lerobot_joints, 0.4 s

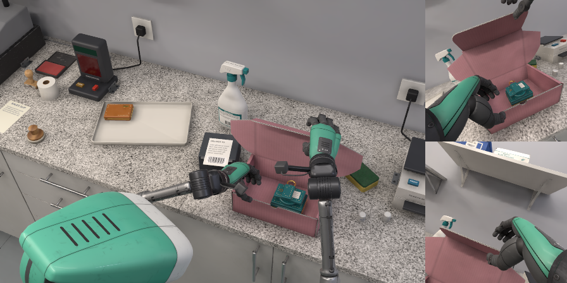R joints 58 30 -17 106 45 -56 24, 635 -125 315, 58 49 -64, 70 10 71, 40, tips 15 19 124, 21 74 126, 4 74 125, -12 74 121, -28 77 109. L joints 59 21 -49 117 18 -91 72, 534 -18 128, 27 -32 -91, -96 -14 -24, 40, tips 15 -19 124, 21 -74 125, 4 -74 125, -13 -75 122, -27 -77 109. Torso joints 241. Base. Camera -285 -477 1295, 57 41 -72, 54 -84 -5
{"right_j1.pos": 58.4, "right_j2.pos": 29.8, "right_j3.pos": -17.3, "right_j4.pos": 105.9, "right_j5.pos": 44.6, "right_j6.pos": -56.4, "right_j7.pos": 24.3, "right_grip.pos": 42, "right_thumb_x.pos": 15.0, "right_thumb_y.pos": 19.1, "right_thumb_z.pos": 124.0, "right_index_x.pos": 21.4, "right_index_y.pos": 74.2, "right_index_z.pos": 125.8, "right_middle_x.pos": 3.7, "right_middle_y.pos": 74.2, "right_middle_z.pos": 125.0, "right_ring_x.pos": -12.2, "right_ring_y.pos": 74.5, "right_ring_z.pos": 121.3, "right_little_x.pos": -27.5, "right_little_y.pos": 76.9, "right_little_z.pos": 109.2, "left_j1.pos": 59.1, "left_j2.pos": 21.0, "left_j3.pos": -49.4, "left_j4.pos": 116.7, "left_j5.pos": 17.8, "left_j6.pos": -90.9, "left_j7.pos": 72.0, "left_grip.pos": 42, "left_thumb_x.pos": 14.9, "left_thumb_y.pos": -18.9, "left_thumb_z.pos": 124.4, "left_index_x.pos": 21.2, "left_index_y.pos": -74.4, "left_index_z.pos": 125.5, "left_middle_x.pos": 4.1, "left_middle_y.pos": -74.1, "left_middle_z.pos": 125.5, "left_ring_x.pos": -12.7, "left_ring_y.pos": -75.0, "left_ring_z.pos": 121.6, "left_little_x.pos": -27.3, "left_little_y.pos": -76.7, "left_little_z.pos": 109.4, "t1.pos": 241.0, "forward.pos": 0.0, "left.pos": 0.0, "turn_left.pos": 0.0}

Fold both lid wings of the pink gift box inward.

{"right_j1.pos": 68.3, "right_j2.pos": 33.7, "right_j3.pos": -14.1, "right_j4.pos": 94.4, "right_j5.pos": 57.8, "right_j6.pos": -71.8, "right_j7.pos": 22.7, "right_grip.pos": 42, "right_thumb_x.pos": 14.8, "right_thumb_y.pos": 18.1, "right_thumb_z.pos": 124.5, "right_index_x.pos": 21.4, "right_index_y.pos": 73.7, "right_index_z.pos": 125.3, "right_middle_x.pos": 3.7, "right_middle_y.pos": 73.8, "right_middle_z.pos": 124.9, "right_ring_x.pos": -12.1, "right_ring_y.pos": 74.5, "right_ring_z.pos": 121.3, "right_little_x.pos": -27.8, "right_little_y.pos": 76.9, "right_little_z.pos": 108.7, "left_j1.pos": 67.9, "left_j2.pos": 20.9, "left_j3.pos": -37.9, "left_j4.pos": 113.5, "left_j5.pos": 31.3, "left_j6.pos": -97.9, "left_j7.pos": 68.1, "left_grip.pos": 42, "left_thumb_x.pos": 15.0, "left_thumb_y.pos": -18.5, "left_thumb_z.pos": 124.7, "left_index_x.pos": 21.9, "left_index_y.pos": -74.7, "left_index_z.pos": 125.5, "left_middle_x.pos": 4.3, "left_middle_y.pos": -73.3, "left_middle_z.pos": 125.5, "left_ring_x.pos": -12.7, "left_ring_y.pos": -75.1, "left_ring_z.pos": 121.6, "left_little_x.pos": -27.4, "left_little_y.pos": -76.9, "left_little_z.pos": 109.4, "t1.pos": 240.8, "forward.pos": 0.0, "left.pos": 0.1, "turn_left.pos": 0.0}
